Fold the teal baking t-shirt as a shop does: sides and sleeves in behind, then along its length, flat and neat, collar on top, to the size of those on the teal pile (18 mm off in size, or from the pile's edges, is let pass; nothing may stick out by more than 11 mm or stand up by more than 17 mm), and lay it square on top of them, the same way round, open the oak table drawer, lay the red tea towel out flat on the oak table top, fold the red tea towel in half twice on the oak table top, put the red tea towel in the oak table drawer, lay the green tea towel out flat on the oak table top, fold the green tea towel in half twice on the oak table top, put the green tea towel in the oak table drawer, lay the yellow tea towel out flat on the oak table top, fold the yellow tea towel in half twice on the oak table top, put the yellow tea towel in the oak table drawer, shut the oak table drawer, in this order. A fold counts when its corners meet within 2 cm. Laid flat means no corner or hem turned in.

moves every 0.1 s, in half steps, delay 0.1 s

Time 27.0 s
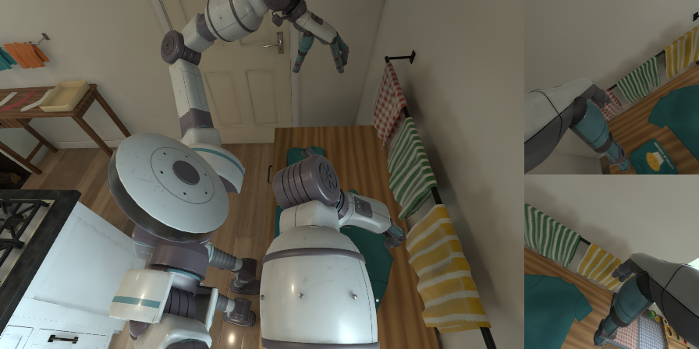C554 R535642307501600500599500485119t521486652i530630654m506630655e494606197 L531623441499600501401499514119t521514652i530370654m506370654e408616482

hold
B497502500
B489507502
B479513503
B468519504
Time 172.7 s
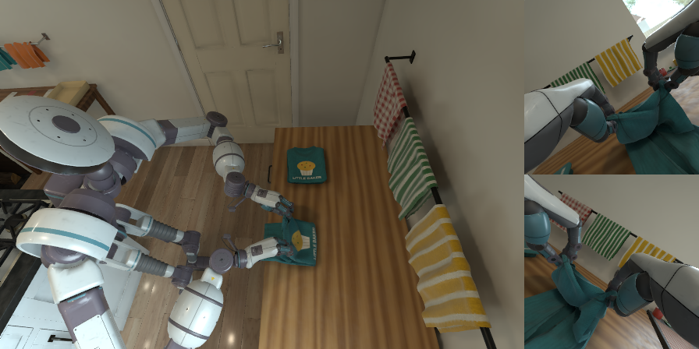C554 R491743331561578511577438513000t522551651i530570655m506568653e385716218 L493745371558578479427562527000t523448650i530428654m506433653e408727500

R458540506503500476500e447546504 L461540508491500477500e434540510
R461540506504500479500e451544506 L462540507492498478500e437540505
R463544505504500479500e451542509 L463544505492498478500t501490497e440538502
R465546503504500479500e452540512 L466544504492500478500e439536499
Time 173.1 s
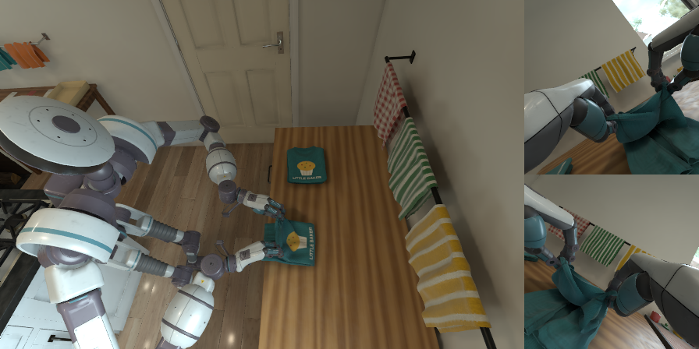C554 R483751332573567513566425512000t522551651i530570655m506568653e374726218 L485752373570566475438575523000t523448650i530428654m506433653e394735502

R465548503504500479500e456540512 L466546504493500481500e442536498
R469544504503502481500e463536514 L471544505493500481500e451532495
R475538503504502483500e470530514 L475540503495500482500t501490496i499513495m500503499
R483530501503500488500 L482532503496500488500
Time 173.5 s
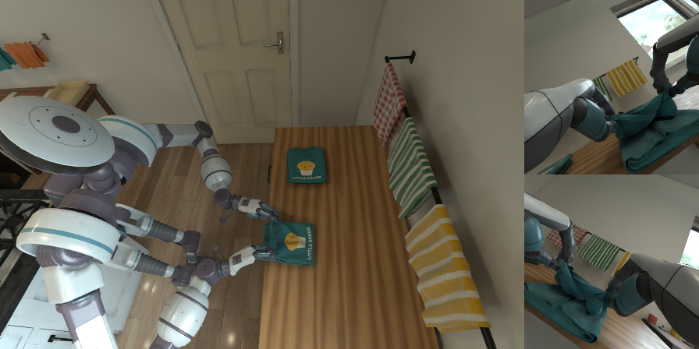C554 R476759333582555514554416509000t522551651i530570655m506568653e365734221 L478761374579555471449584519000t522447651i530428655m506433653e383742502

R489522502501500491500 L488522500497500493500
R494512501 L496510500i500513496
hold
hold
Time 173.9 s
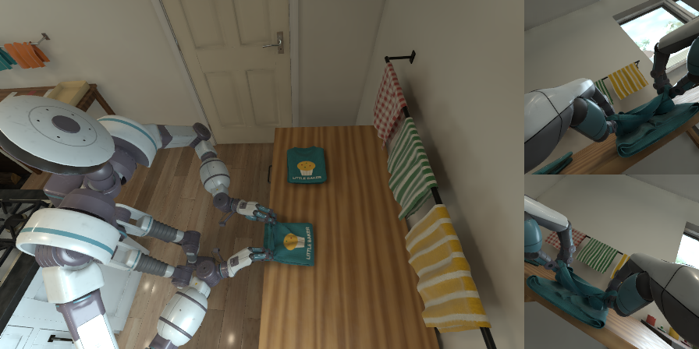C554 R474763333585550515549414509000t522551651i530570655m506568653e361737223 L476764374581551470453586517000t522447651i530428655m506433653e378745501

Lt501489496
hold
R501502498501500503500 L500502500
R503504499500500504500 L500506500502500504500
R504508500499500509500 L503510499503500509500
R504510500497498512500 L506512499504500512500
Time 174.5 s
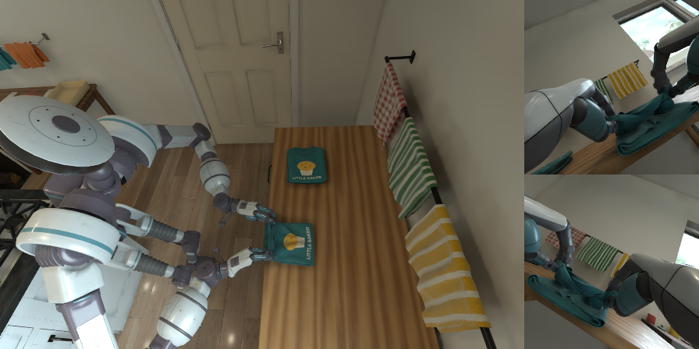C554 R474764333584552515552415509000t522551651i530570655m506568653e362737222 L476765374580553471451585518000t522448651i530429655m506433653e379744501

R504512500497498515500 L506514499506500513500
R503512499497500515500 L504516500505500515500
R504512500497500515500 L504514500505500515500
R504512500497500515500 L504514500506500513500
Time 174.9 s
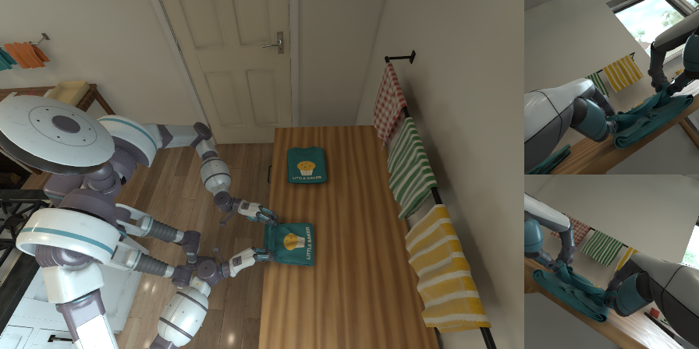C554 R475767333579560514559420510000t522551651i530570655m506568653e363735222 L477769374575560473444580521000t522448651i530429655m506433653e380744501

R504512500496500514500 L503514499506500513500
R503510499497500512500 L503512499504500512500
R502508501499500509500 L504508500503500509500
R502506501500500507500 L504506500503500507500
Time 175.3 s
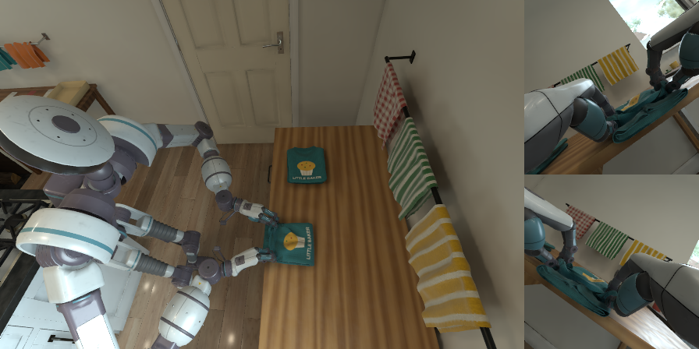C554 R475769333572568513567427512000t522551651i530570655m506568653e365734222 L477772374569568475436573523000t522448651i530429655m506433653e383742501

R503504499500500504500 L503506499
hold
R500502500
hold
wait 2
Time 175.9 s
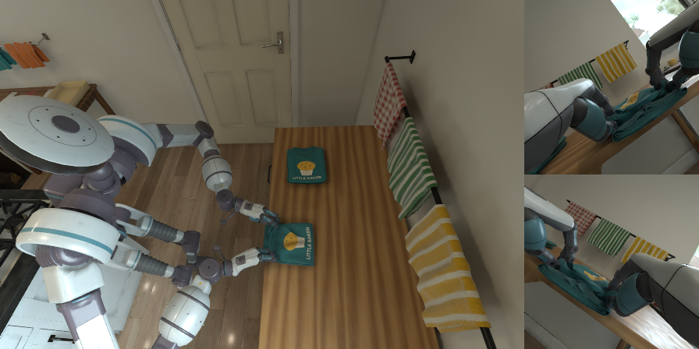C554 R475770333570570512569429512000t522551651i530570655m506568653e366734221 L478772374567570476434571524000t522448651i530429655m506433653e384742501

hold
hold
R503504499 L502502501
hold
R500502500 L502504501
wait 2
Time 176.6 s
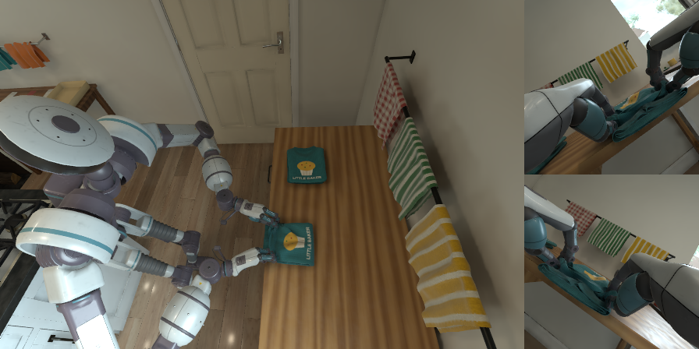C554 R475770333570570512569429512000t522551651i530570655m506568653e366734222 L478772374567570476434571524000t522448651i530429655m506433653e384742501

hold
hold
R502504501
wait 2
R501502498
R500502500 L500504500
R497502501 L497504501
R496504500 L496504500
R493504500 L494502501
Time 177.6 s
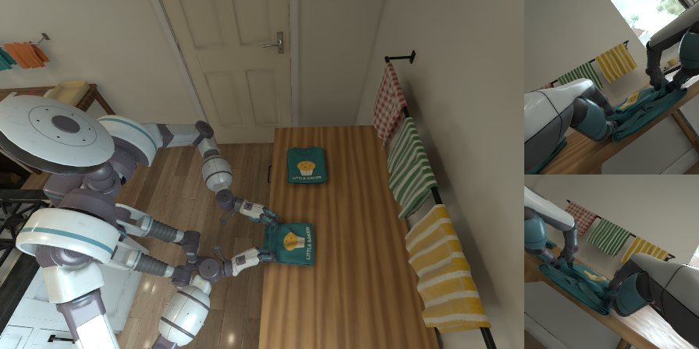C554 R475771333570570512569429512000t522551651i530570655m506568653e365734222 L477772374567570476434571524000t522448651i530429655m506433653e384742502

R492502502 L492504502
R490502501 L492504502
R490504501 L490502501
R490504501 L490502501
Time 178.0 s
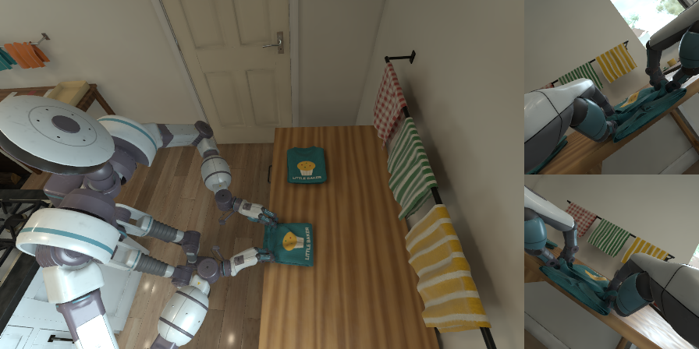C554 R473771334570570513569429512000t522551651i530570655m506568653e364734221 L476773374567570476434571524000t522448651i530429655m506433653e383742502

R490504501 L490502501
R491504499 L492504502
R491502499 L492504502
R493502500 L493502500
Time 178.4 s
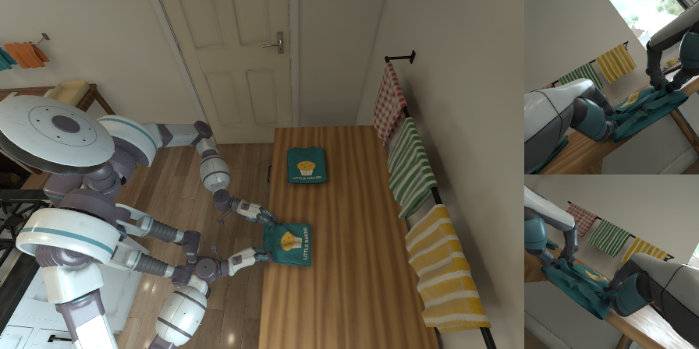C554 R471771334570570513569429512000t522551651i530570655m506568653e363734221 L474772374567570476434571524000t522448651i530429655m506433653e381742502

R493504500 L493502500
L494504501
L497504501
R498502499
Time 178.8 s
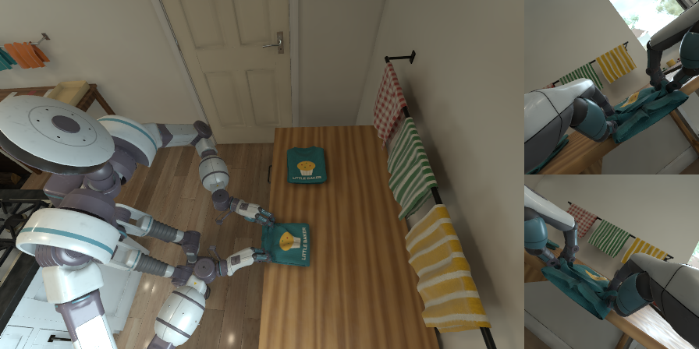C554 R470771334570570513569429512000t522551651i530570655m506568653e362735221 L472772374567570476434571524000t522448651i530429655m506433653e380742503

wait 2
R500504500
R500502500
R498498499 L500498500
R498494499 L499494502
R499494497 L499494502
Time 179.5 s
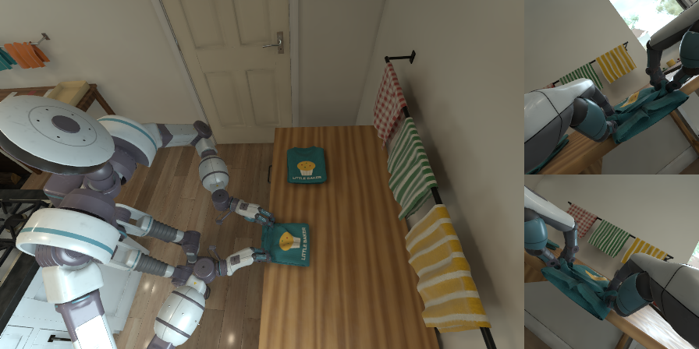C554 R469770334570570513569429512000t522551651i530570655m506568653e362734221 L472772374567570476434571524000t522448651i530429655m506433653e381742503

R499494497 L499494502
R499496497 L499496502
R499498497 L500498504
R499500497 L500498507
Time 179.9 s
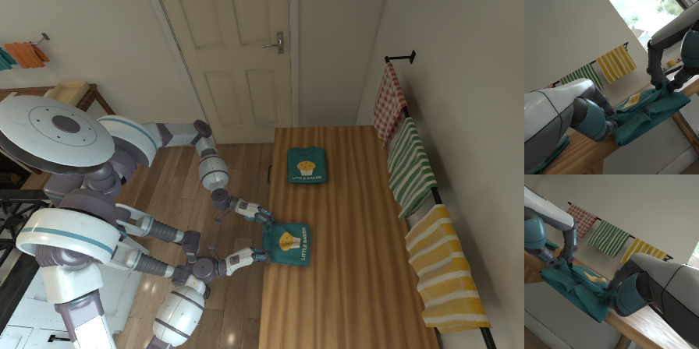C554 R469769333570570512569429512000t522551651i530570655m506568653e362734220 L472771375567570476434571524000t522448651i530429655m506433653e380741504

R498500496 L500498507
L500500504
R499500497 L500500504
R501498498498500506500t501508498i499490497m500499500 L501500503501500506500t500493498i500510497m500501500
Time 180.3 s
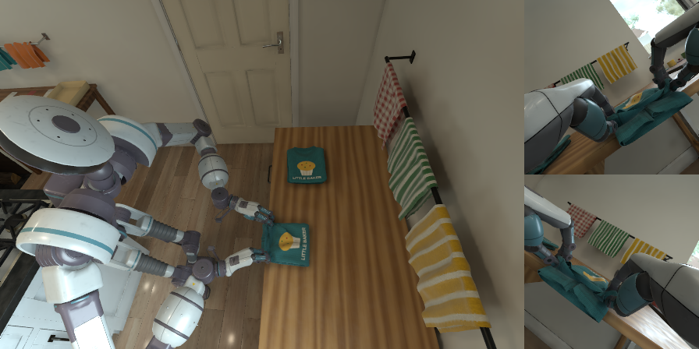C554 R469769333570570512569429512000t522551651i530570655m506568653e362733220 L472771376567570476434571524000t522448651i530429655m506433653e380741504

R500496500498500511500t500499501i499497499m500502501 L500498500503500509500t500502501i500503499m500497501
R500496500497500512500t499492502i499503500m500506502 L500496500504500512500t499509502i500497499m500493501
R500498500497500512500t499494501i500501499m500504501 L500498500504500512500t499508502i499499499m500495501
R500498500497500512500t499491501i500505500m500506501 L500496500504500512500t499511502i499495500m500493501
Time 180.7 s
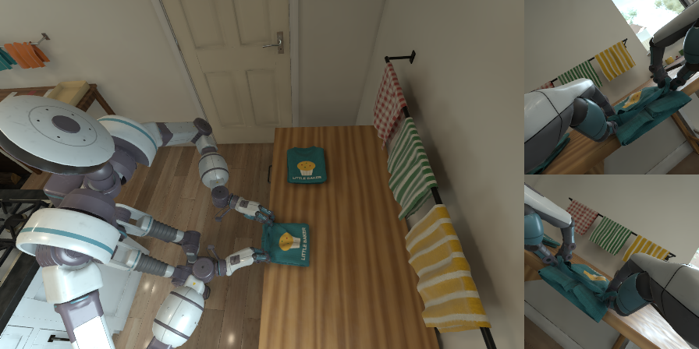C554 R469769333566575511573433513002t522548653i530571655m506570654e363732219 L472771376563574477430567526001t522451652i530429654m506430654e382739505

R499496502497500512500t500495501i500502500m500501500 L498496499504500512500t500505501i500497501m500497501
R499496502499500513500t500495500i500505500m500504500 L500496500504500512500t500506500i500495500m500495500
R501496503499500513500t500499500i500501500m500501500 L501498498506500513500t500502500i500499500m500499500
R502496501497500512500t500497500i500504500m500504500 L499498497506500513500t500504500i500496500m500496500e527486498
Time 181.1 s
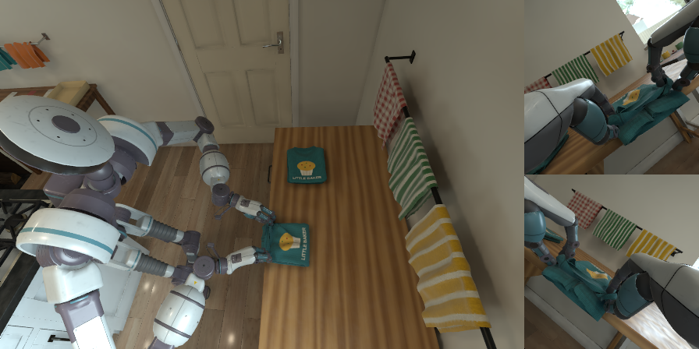C554 R468768333558581510579441514014t521540654i530575655m506575655e366730219 L472770376556580479425560527015t521460653i530424655m506424655e385737505

R500498500499500513500t500499500i500501500m500501500 L499496497506500513500t500501500i500499500m500499500
R499496502497500515500t500496500i500504500m500504500e524482496 L498496499505500515500t500504500i500495500m500495500
R499496502497500515500t500499500i500501500m500501500 L499496497505500515500t500501500i500499500m500499500
R501496503497500515500t500497500i500504500m500504500 L501494498505500515500t500504500i500496500m500496500
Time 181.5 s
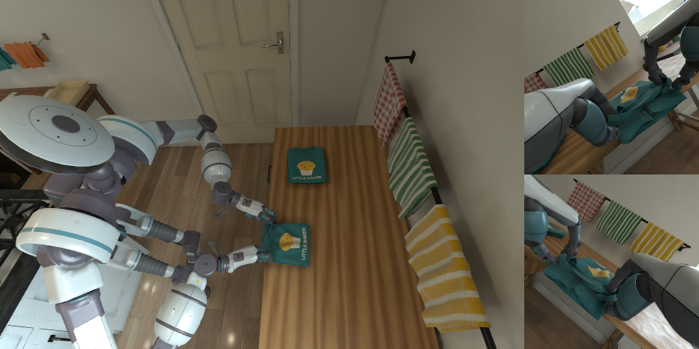C554 R468768333550586509585449515020t521538653i530578655m506578655e371727218 L471770376548586483419551530021t521463653i530422654m506421654e391734505

R501498503497498515500t500499500i500501500m500501500 L499496497505500515500t500502500i500499500m500499500
R502494501497500515500t500496500i500504500m500504500 L499496497506500513500t500505500i500495500m500496500
R500496500497500515500t501499500i500501500m500501500 L499496497506500513500t500501500i500499500m500499500
R499496502496500514500t501496500i500504500m500504500 L500496500505500515500t501504500i500496500m500496500
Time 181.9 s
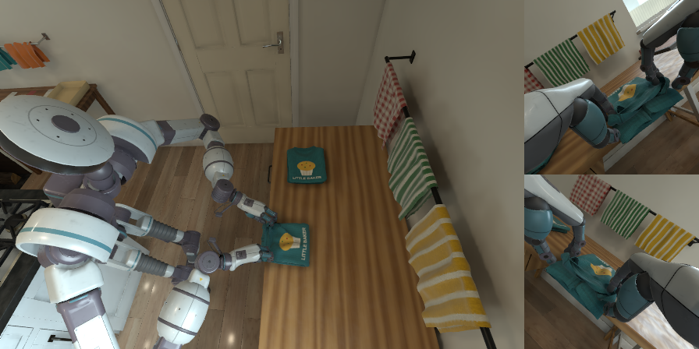C554 R468767333541591507590459516025t521535653i530581655m506581655e375725219 L471769376539591486414541531028t521466653i530418654m506418654e395733503

R499498502496500514500t500499500i500501500m500501500 L501496498505500515500t501501500i500499500m500499500
R502498501497500515500t500496500i500504500m500504500 L501496498506500513500t500505500i500495500m500496500
R503498499497500515500t500499500i500501500m500501500 L499498497505500515500t500501500i500499500m500499500
R503498499497500515500t500496500i500504500m500504500 L501498498505500515500t500504500i500496500m500496500
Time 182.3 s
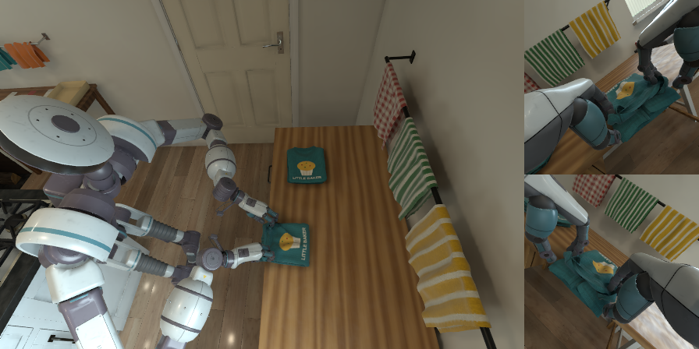C554 R467767334531595505594469516031t521532653i530584655m506584655e380723220 L470769376529595490411531533034t521469653i530415654m506415654e400731502

R502498501497500515500t500494500i500506500m500506500 L501498498504500512500t500506500i500494500m500493500
Rt500490500i500509500m500509500 L501498498502500508500t500510500i500490500m500490500
Rt500489500i500510500m500511500 Lt500510500i500491500m500491500
hold
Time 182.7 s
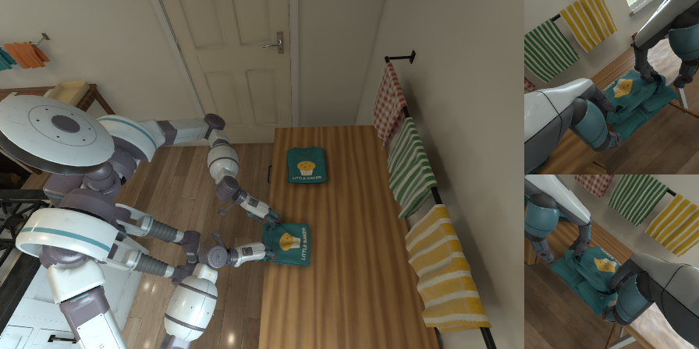C554 R468767334522598504596478517044t521526653i530591655m506591655e384721220 L470768375521597492408522533048t521476653i530408654m506407655e404730500

hold
hold
hold
R500496500501500503500m500499500 L500498500502500501500i500499500e512492500
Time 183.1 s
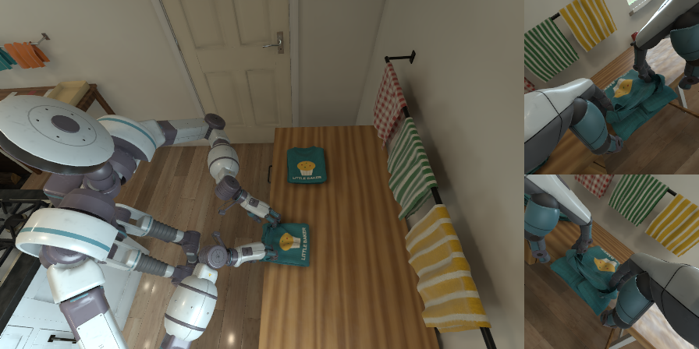C554 R467767334522598504596478517059t521518653i530598655m506599655e384721220 L470768375521598492408522533060t521482653i530402654m506402655e404730500

R500492500498500506500e514488500 L501494498502500504500m500499500e517490496
R504490500497500508500t500497500i500504500m500503500 L505488496505500508500t500503500i500497500m500497500e522492492
R506488502498500511500t500499500i500501500m500501500 L506488494505500510500t500501500i500499500m500499500
R506490499500500512500t500496500i500504500m500504500 L508490495504500512500t500504500i500496500m500496500
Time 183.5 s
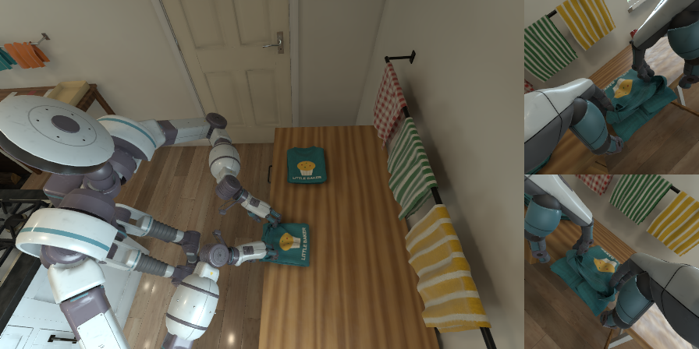C554 R468765334517598503597482517062t521517653i530599655m506599655e386720221 L470767375517598495407518534063t521484653i530401654m506400655e407728499

R507490500500500512500t500499500i500501500m500501500 L508490495502500511500t500501500i500498500m500499500
R507494500498500511500t500496500i500504500m500504500 L507494497503502509500t500504500i500495500m500496500
R510496499497500508500t500499500i500501500m500501500 L508498498505502508500t500501500i500499500m500499500
R510500499498498506500t500496500i500504500m500504500 L513500499503500507500t500504500i500496500m500496500
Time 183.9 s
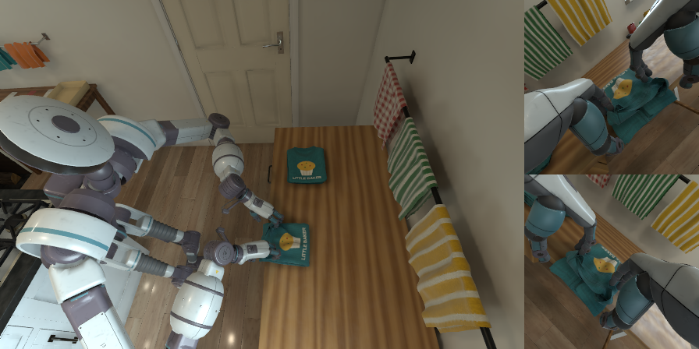C554 R469763334510600502598490517068t521514654i530602655m506602655e390718222 L472765374509600497407510535069t521486653i530397654m506397655e412727497

R513504499500498504500t500499500i500501500m500501500 L516502498t500501500i500499500m500499500
R516504498501500503500t500495500i500504500m500504500 L514504500501500503500t500504500i500496500m500496500
R516506498501502503500t500498500i500501500m500501500 L513506499501500503500t500501500i500499500m500499500
R511506498499500502500t500496500i500504500m500504500 L510506499501500503500t500504500i500497500m500497500
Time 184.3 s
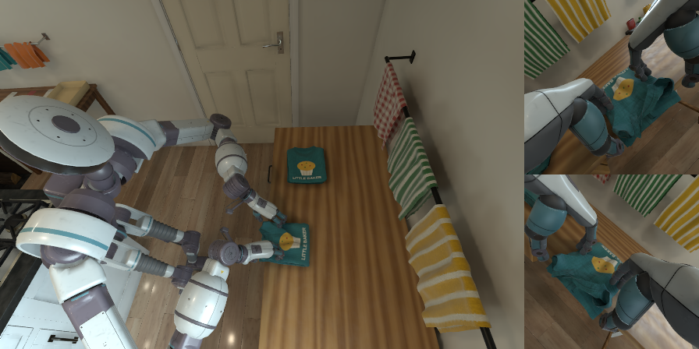C554 R472764333506600502598494517074t521511654i530605655m506605655e392717223 L475766374506600498406506535075t521489653i530394654m506394655e414727495

R506508499499500502500 L504508500m500498500
R498510499 L499510502
R493512500 L493512500
R489510502 L490512501
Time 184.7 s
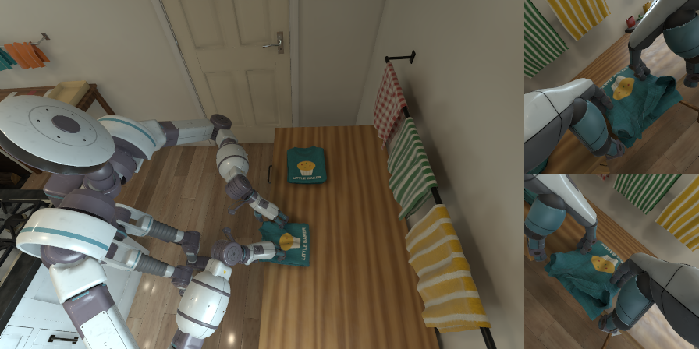C554 R472766333505600501598495517079t521508654i530608655m505608655e393718223 L475768374505600499406505535079t521492653i530392654m506392654e414727494

R487508501 L487510501
R486508500 L486506503498500499500
R486506500501500498500e493498493 L484504502499500497500
R483504501500500496500 L484504502499500497500
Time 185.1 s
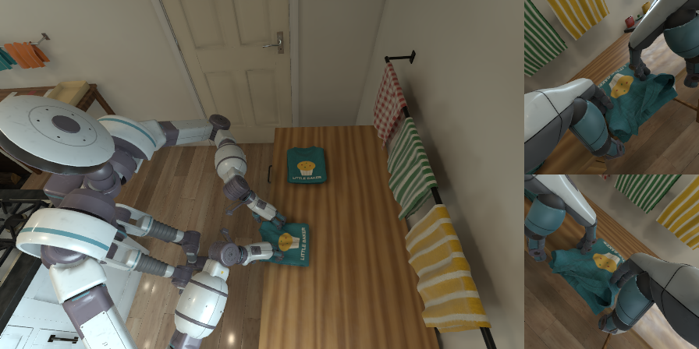C554 R469768333506600501598494517080t521508654i530609655m505608655e391719223 L473770375506600498406506535080t521492653i530392654m506392654e412728495

R482502503500500496500 L483504501499500497500
R479502503i499499500 L482502503498500496500
R480502501501500498500 L480502501e489498510
R482504503500500496500 L482504503499500497500e490498508
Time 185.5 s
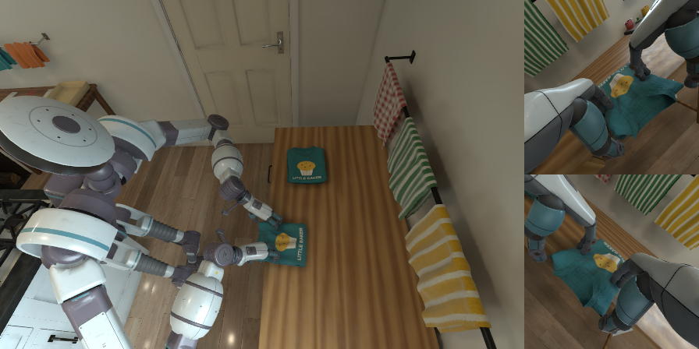C554 R466768334508600502598492517080t521508654i530608655m505608655e389719222 L469770375508600497407509535080t521492653i530392654m506392654e409729497

R483506501500500496500 L483504501499500494500e488502507
R481506500502500494500 L482506503499500494500
R481504500503500492500 L482506503497500493500
R482506503501500491500 L482506503497500491500
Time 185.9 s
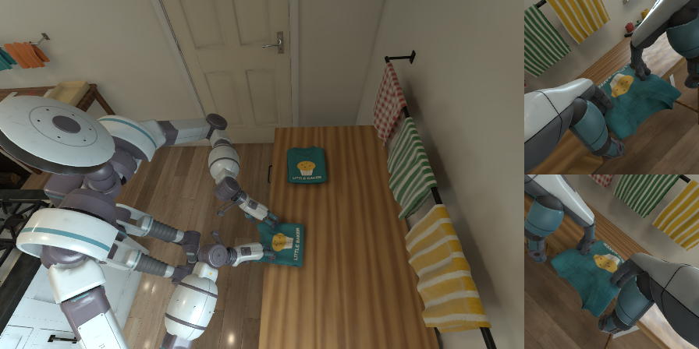C554 R461769334514599503598486517080t521508654i529608655m505608655e384721220 L465771375513599495407514534080t521492653i530392654m506392654e406730499

R482506503501500491500i501499500 L480506501498500492500
R482506503501500491500 L482506503498500492500
R483508501501500491500 L483508501495500492500
R483508501501500491500 L484508502497500491500
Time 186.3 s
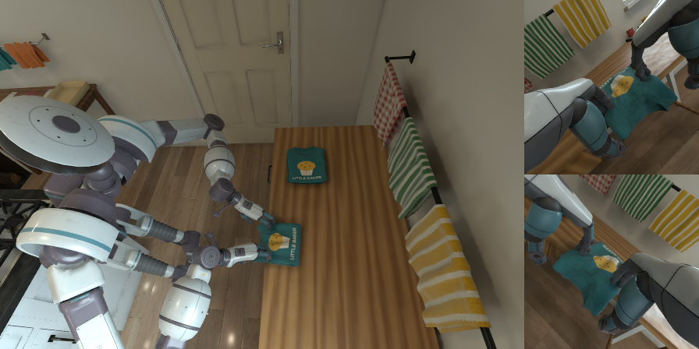C554 R458770334519598503597480517080t521508654i530608655m505608655e381722219 L461772376518598494408520534080t521492653i530392654m506392654e402731501

R481508500503500492500 L483508504498500492500
R483508501502500489500 L483508501497500491500
R483508501502500489500e480504494 L483510501495500490500
R484510502502500489500 L484512502496500488500
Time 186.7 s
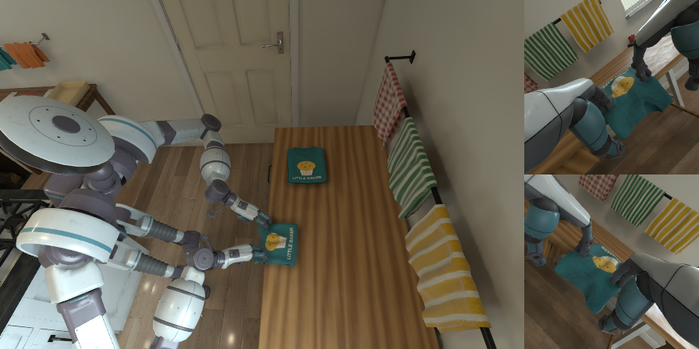C554 R454772335527596505595472517080t521508654i530608655m505608655e374725218 L458774376526596490410528533080t521492653i530392654m506392654e395733503

R484510502503500488500i500501500 L483512504496500488500
R483512501503500488500 L483512501496500488500
R483512501501500487500 L484512502496500488500
R486510500502500489500 L487512501497500491500e480502506
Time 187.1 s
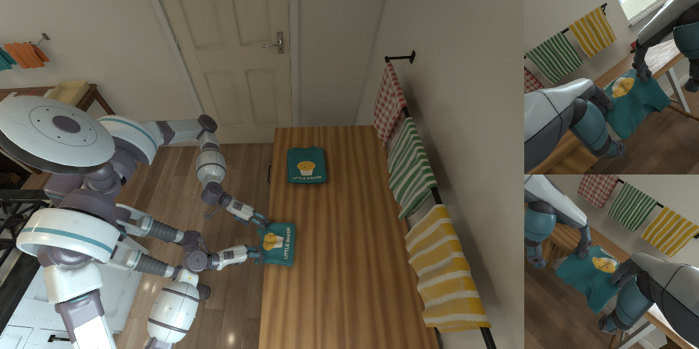C554 R452774335535593507592464516080t521508654i530608655m505608655e370726217 L455776376534593488412536532080t521492653i530392654m506392654e390735505

R489510502501500491500 L489510502497500491500e484500506
R492508502502500494500 L493506500497500493500e486504503
R494506501500500496500 L493506500498500496500e487506501
hold
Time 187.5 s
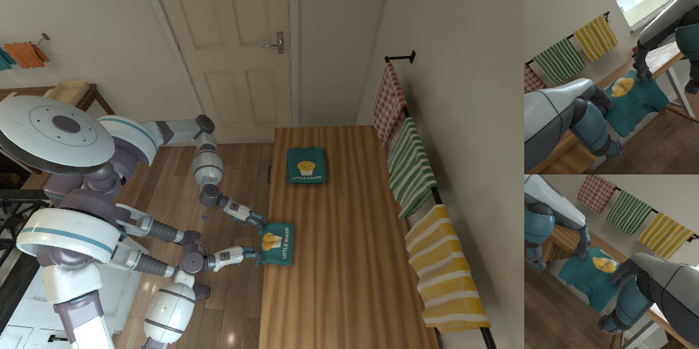C554 R449776335541591507590458516080t521508654i530608655m505608655e365728217 L453778376539591486415542531080t521492653i530392654m506392654e386736506

hold
hold
L500502500
hold
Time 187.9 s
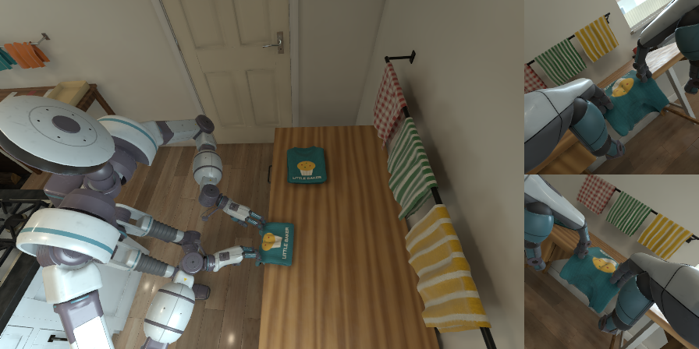C554 R449776335541591507589458516080t521508654i530608655m505608655e365728217 L452778376540591485415542531080t521492653i530392654m506392654e385736506

L500500500
hold
hold
hold
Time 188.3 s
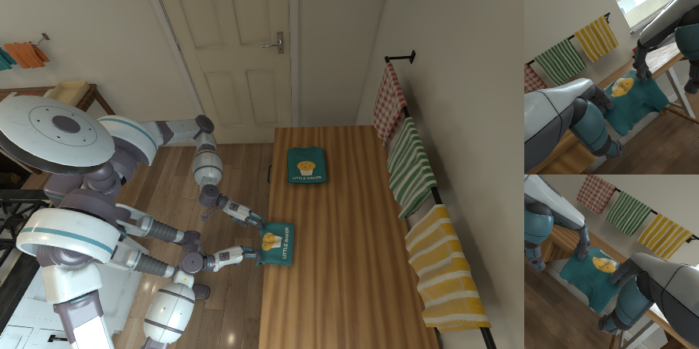C554 R449776335541591507589458516080t521508654i530608655m505608655e365728217 L452778376539591485415542531080t521492653i530392654m506392654e385736506

hold
hold
hold
hold
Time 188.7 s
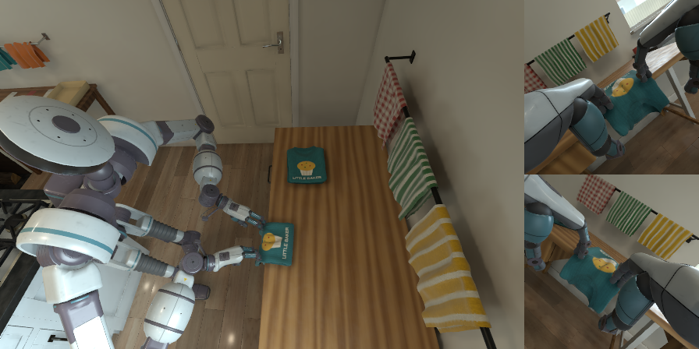C554 R449776335541591507589458516080t521508654i530608655m505608655e365728217 L452778376539591485415542531080t521492653i530392654m506392654e385736506

hold
hold
hold
hold
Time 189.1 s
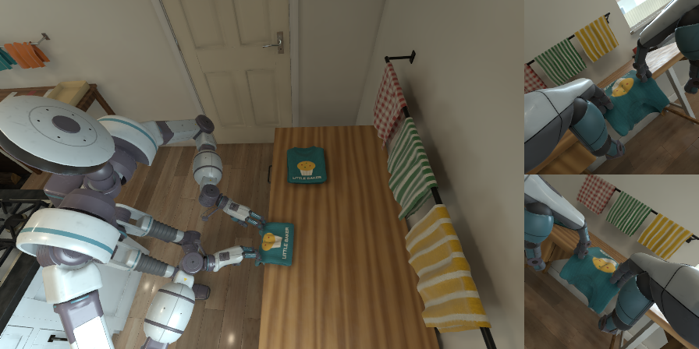C554 R449776335541591507589458516080t521508654i530608655m505608655e365728217 L452778376540591485415542531080t521492653i530392654m506392654e385736506

hold
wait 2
R503502499 L503502499
R507504500 L507502500
R510504499 L508502498
